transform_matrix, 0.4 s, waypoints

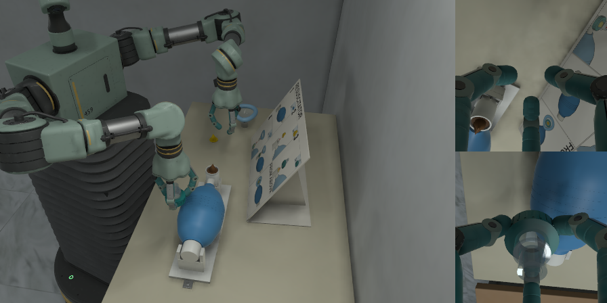R 485 -158 174, 0 0 -100, 100 -6 0, 44, tips 0 -29 146, 25 16 146, -26 16 146. L 454 193 165, 0 1 -100, 21 98 0, 32, tips 0 24 146, 21 -12 146, -21 -12 147. Base. Camera 918 -710 881, -35 69 -63, 89 46 1
right matrix: 0.061 0.998 -0.002 0.485 0.998 -0.061 0.001 -0.158 0.001 -0.002 -1.000 0.174; gripper: 0.044; thumb: 0.000 -0.029 0.146; index: 0.025 0.016 0.146; middle: -0.026 0.016 0.146
left matrix: -0.978 0.209 -0.003 0.454 0.209 0.978 0.005 0.193 0.004 0.004 -1.000 0.165; gripper: 0.032; thumb: 0.000 0.024 0.146; index: 0.021 -0.012 0.146; middle: -0.021 -0.012 0.147
base: 0.000 0.000 0.000

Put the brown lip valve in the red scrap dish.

right matrix: 0.054 0.999 -0.004 0.485 0.999 -0.054 0.000 -0.158 0.000 -0.004 -1.000 0.175; gripper: 0.029; thumb: 0.000 0.008 0.124; index: -0.017 -0.012 0.111; middle: 0.018 -0.008 0.112
left matrix: -0.978 0.209 0.001 0.478 0.209 0.978 -0.002 0.065 -0.001 -0.001 -1.000 0.155
base: 0.000 0.000 -0.001
